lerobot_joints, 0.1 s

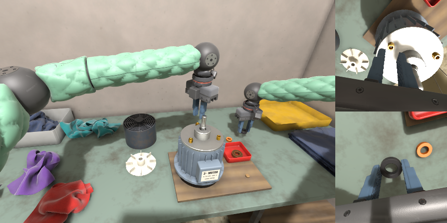R joints -28 106 11 106 99 -69 33, 641 -645 63, 0 0 -100, 23 97 0, 35. L joints 99 -4 -84 91 98 -95 -157, 600 -338 248, 0 0 -100, -95 -30 0, 21. Torso joints 624. Camera 147 -42 567, 81 -31 -50, -36 -93 0
{"right_j1.pos": -28.5, "right_j2.pos": 106.2, "right_j3.pos": 11.2, "right_j4.pos": 105.7, "right_j5.pos": 99.0, "right_j6.pos": -68.5, "right_j7.pos": 32.7, "right_grip.pos": 31, "left_j1.pos": 98.5, "left_j2.pos": -3.9, "left_j3.pos": -84.4, "left_j4.pos": 90.9, "left_j5.pos": 98.1, "left_j6.pos": -94.6, "left_j7.pos": -157.0, "left_grip.pos": 19, "t1.pos": 623.5}

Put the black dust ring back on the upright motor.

{"right_j1.pos": -22.7, "right_j2.pos": 106.1, "right_j3.pos": 11.1, "right_j4.pos": 105.8, "right_j5.pos": 101.0, "right_j6.pos": -74.1, "right_j7.pos": 32.1, "right_grip.pos": 0, "left_j1.pos": 100.0, "left_j2.pos": -2.7, "left_j3.pos": -83.9, "left_j4.pos": 91.3, "left_j5.pos": 99.7, "left_j6.pos": -95.1, "left_j7.pos": -145.5, "left_grip.pos": 19, "t1.pos": 623.4}
